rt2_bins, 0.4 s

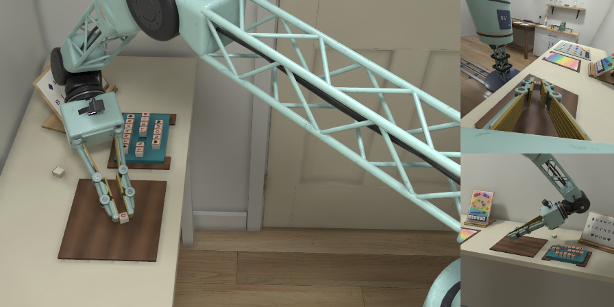R 638 -407 59, -36 81 -47, 91 41 0, 17. Base. Camera 406 424 1035, 1 -71 -70, -100 -2 1

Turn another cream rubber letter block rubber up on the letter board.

0 126 132 116 134 131 125 241 128 128 128
